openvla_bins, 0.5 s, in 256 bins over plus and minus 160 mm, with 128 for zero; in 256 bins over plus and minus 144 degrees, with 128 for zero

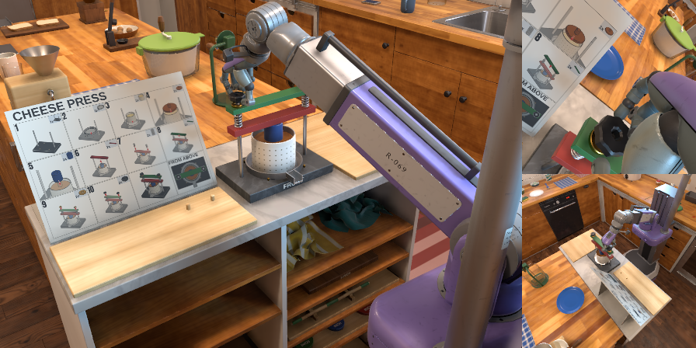R -53 -167 1215, 5 87 50, -55 -39 74, 22, tips 16 18 107, 16 78 105, 7 34 81, -8 30 73, -17 30 63. Camera 698, -3 -86 -50

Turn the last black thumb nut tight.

127 127 129 126 88 105 43 129 133 126 129 123 128 128 129 130 128 129 131 128 130 132
